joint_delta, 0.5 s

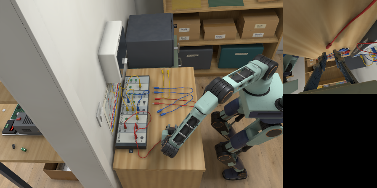R joints -43 70 -5 64 -31 88 -32, 493 180 811, -6 -80 -59, 100 -8 1, 28. Torso joints 328. Base. Camera 506 942 2005, 12 -65 -75, -99 -7 -10

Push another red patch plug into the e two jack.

R497508498490498512500500 B500500500
